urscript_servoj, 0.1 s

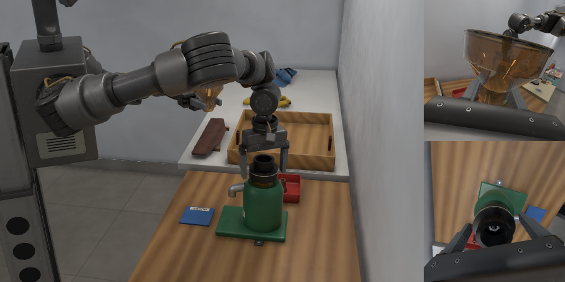R joints 117 33 -126 96 -67 20 -121, 557 -303 963, 0 1 -100, -100 -1 0, 102. L joints 43 39 -50 122 -22 -5 -116, 505 23 1049, 34 -94 0, -94 -34 0, 50. Torso joints 701. Base. Camera 134 -1313 1553, 24 88 -42, 96 -28 -2
servoj([2.0358, 0.5805, -2.2004, 1.6713, -1.1640, 0.3508, -2.1064]) # right
rq_move(18) # right
servoj([0.7498, 0.6845, -0.8752, 2.1316, -0.3807, -0.0928, -2.0246]) # left
rq_move(138) # left
set_torso([0.701])
set_base([0.000, 0.000, 0.0000])

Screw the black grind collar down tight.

servoj([2.0374, 0.5790, -2.2015, 1.6717, -1.1665, 0.3537, -2.1111]) # right
rq_move(101) # right
servoj([0.7500, 0.6854, -0.8746, 2.1329, -0.3805, -0.0928, -2.0240]) # left
rq_move(162) # left
set_base([0.000, 0.000, 0.0001])
